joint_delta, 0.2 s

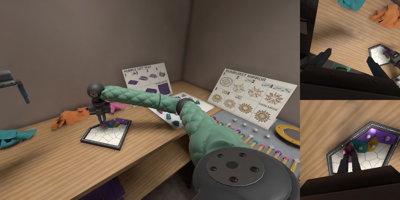R joints 59 54 -55 108 -105 103 83, 747 -334 51, 0 0 -100, -59 -81 0, 11. L joints 105 25 -89 93 -77 96 -112, 788 -9 295, 0 0 -100, 0 -100 0, 110. Torso joints 546. Base. Camera 125 -70 551, 59 -64 -49, -74 -68 1

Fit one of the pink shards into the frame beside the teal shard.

R496500499500497496500489 B500500500
